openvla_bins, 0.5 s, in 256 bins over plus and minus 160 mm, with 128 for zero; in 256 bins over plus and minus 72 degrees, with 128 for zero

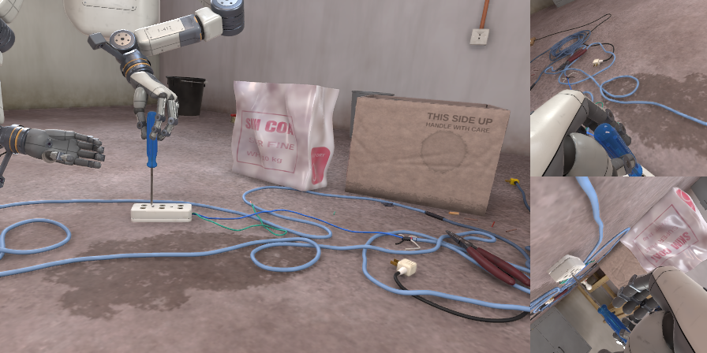R -393 -35 807, 83 17 -53, 52 9 85, 50, tips 15 14 124, 21 79 125, 4 79 125, -12 80 122, -27 82 109. L -240 -91 786, -9 100 -4, -93 -7 35, 10, tips 16 -34 123, 22 -58 126, 3 -60 124, -13 -52 122, -28 -55 109. Camera 329, 7 -96 -26

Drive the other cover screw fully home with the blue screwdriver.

128 128 128 128 128 128 132 128 128 128 128 128 128 128 128 128 128 128 128 128 128 128 128 128 130 121 222 154 1 127 128 128 128 129 127 128 128 128 128 128 128 128 128 128
